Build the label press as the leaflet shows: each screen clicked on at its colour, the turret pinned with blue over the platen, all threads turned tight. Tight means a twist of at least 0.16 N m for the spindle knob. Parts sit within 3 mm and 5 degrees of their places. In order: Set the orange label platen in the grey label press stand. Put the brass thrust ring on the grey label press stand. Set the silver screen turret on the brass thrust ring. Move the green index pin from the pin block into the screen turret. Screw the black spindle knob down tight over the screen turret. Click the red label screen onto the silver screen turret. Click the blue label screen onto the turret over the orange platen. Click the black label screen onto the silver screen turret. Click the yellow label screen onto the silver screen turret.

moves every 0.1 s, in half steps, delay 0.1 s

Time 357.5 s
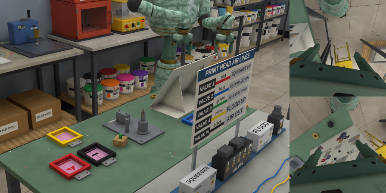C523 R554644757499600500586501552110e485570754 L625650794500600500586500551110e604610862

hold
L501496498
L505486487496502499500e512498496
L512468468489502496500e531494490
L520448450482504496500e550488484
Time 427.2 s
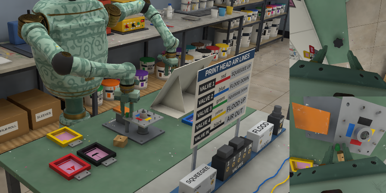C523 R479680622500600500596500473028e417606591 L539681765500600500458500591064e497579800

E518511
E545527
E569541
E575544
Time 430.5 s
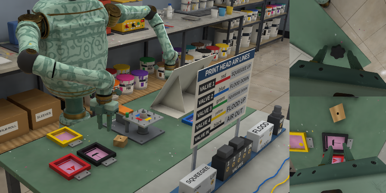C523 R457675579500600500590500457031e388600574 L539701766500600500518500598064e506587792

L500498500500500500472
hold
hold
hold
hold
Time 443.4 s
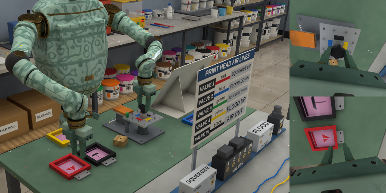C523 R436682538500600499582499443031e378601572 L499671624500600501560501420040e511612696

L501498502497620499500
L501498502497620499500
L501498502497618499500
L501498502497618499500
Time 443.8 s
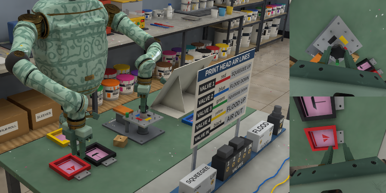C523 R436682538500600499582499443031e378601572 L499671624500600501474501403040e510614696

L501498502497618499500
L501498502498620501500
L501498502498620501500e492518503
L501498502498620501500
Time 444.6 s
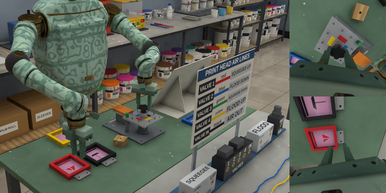C523 R436681538500600499582499443031e378601572 L499671624500600501408500540040e508620696

hold
hold
L501498502500464500516
L501498502500426500500
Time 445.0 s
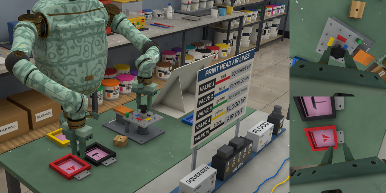C523 R436682538500600499582499443031e378601572 L499671624500600500409500541043e507620696

L500500500500402500500
L498500501500390500500
L498500501501382502500
L498498501499382503500
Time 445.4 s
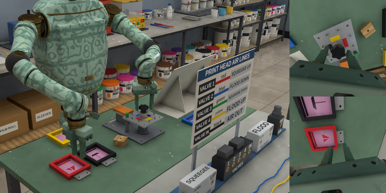C523 R436682538500600499582499443031e378601572 L500671625500600500405500468056e509618696

L498498501500382500500
L498498501500380500500
L497500499500380500500
L500500500501380502500
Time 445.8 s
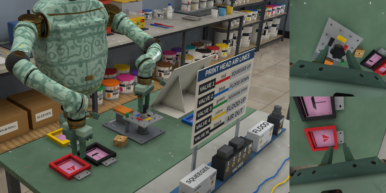C523 R436682538500600499582499443031e378601572 L499671624500600500467500406056e510616696

L500498500501382502500
L498498501500382500500
L498498501500382500500
L500498500501382502500
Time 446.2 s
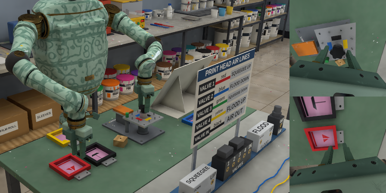C523 R436682538500600499582499443031e378601572 L499671624500600500553500415056e511613696

L500500500501380502500
L500500500501380502500
L499500503501382502500
L499498503500382500500
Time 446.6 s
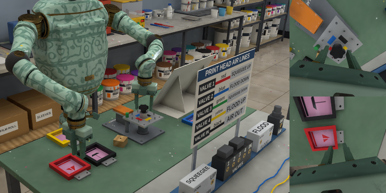C523 R436682538500600499582499443031e378601572 L499671624500600500599500488056e512610695

L500498500500380500500
L500498500501382502500
L498498501501380502500
L498498501500382500500e501492494
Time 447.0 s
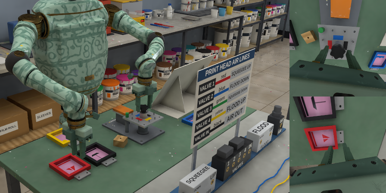C523 R436682538500600499582499443031e378601572 L500671624500600500571500570056e513607695

L498500501500382500500
L498500501501390502500
L500498500500430500500
L500498500500482500480
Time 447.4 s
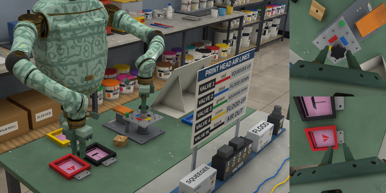C523 R436682538500600499582499443031e378601572 L500671624500600500496500600056e514605694

L498500501500532500500
L498500501500570500500
L497500499500598500500
L498500501498612501500
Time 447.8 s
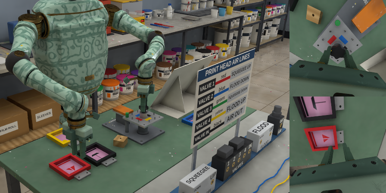C523 R436682538500600499582499443031e378601572 L500671624500600501527499596040e513605694

L498500501498618501500
L498500501500620500500
L498500501500620500500
L498500501498620501500
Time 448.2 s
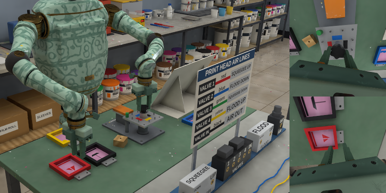C523 R436682538500600499582499443031e378601572 L499671624500600501592500540040e513608695

L498500501498618501500
L499500503497620499500
L501500502497618499500
L501500502500618500500
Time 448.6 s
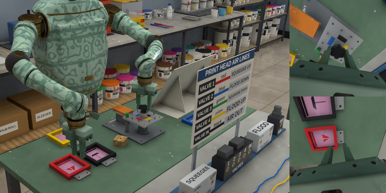C523 R436682538500600499582499443031e378601572 L499671624500600500588500453040e512611696

L501500502499618498500
L501500502499618498500
L501500502499620498500
L503500501497620499500
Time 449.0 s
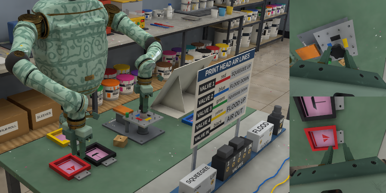C523 R436682538500600499582499443031e378601572 L499671624500600501519501402040e511614696

L503500501497620499500
L503500501497618499500
L503500501497618499500
L503500501497618499500
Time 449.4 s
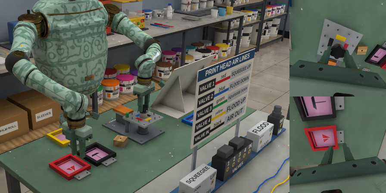C523 R436682538500600499582499443031e378601572 L499671625500600501435501424040e510616696

L502500499497618499500
L502500499498620501500
L502500499498620501500e492516503
L502500499498612501500
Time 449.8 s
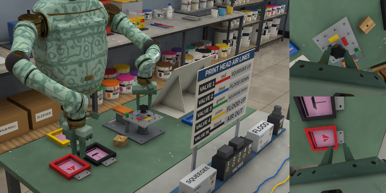C523 R436681538500600499582499443031e378601572 L499671625500600501400500504040e509618696

L502500499498570501500
hold
L500500500498504501500
hold
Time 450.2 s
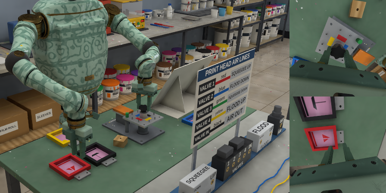C523 R436681538500600499582499443031e378601572 L499671625500600501410500544040e508620696

hold
L500500500500464500516
L500500500500426500500
L500500500498402501500
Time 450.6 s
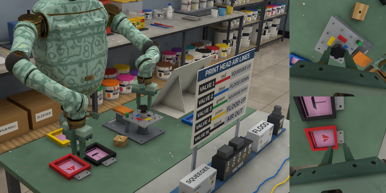C523 R436681538500600499582499443031e378601572 L499671625500600501404500528054e508619696

L500498500498390501500
L498498501500382500500
L497498499501382502500
L497498499501380502500
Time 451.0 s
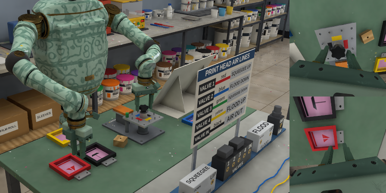C523 R436681538500600499582499443031e378601572 L499671624500600500415500448056e509618696

L500500500500380500500
L498500501500380500500
L498498501500380500500
L500498500501382502500
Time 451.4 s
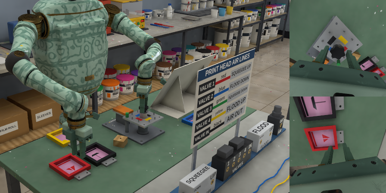C523 R436682538500600499582499443031e378601572 L499671624500600500488500401056e510615696

L500500500501380502500
L500500500501382502500
L501498502500380500500
L499498503500380500500
